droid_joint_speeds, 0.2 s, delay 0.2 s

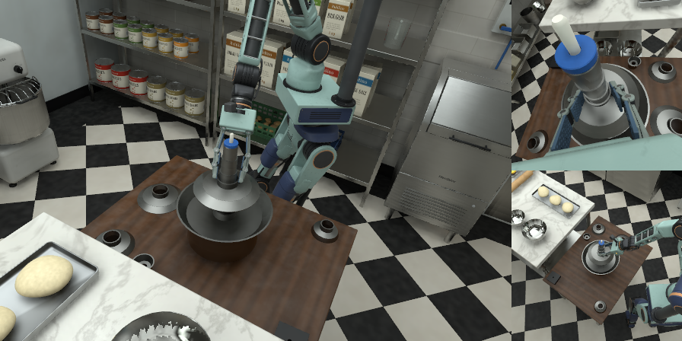R joints -25 31 19 127 136 16 12, 373 427 251, 21 62 -75, 95 -30 2, 58. Torso joints 417. Base. Camera 537 1191 866, -24 -76 -60, -97 21 12

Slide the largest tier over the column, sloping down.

[-0.05, 0.06, -0.07, -0.01, 0.05, 0.06, -0.06, 0.67, 0.000, 0.000, 0.000, 0.00]
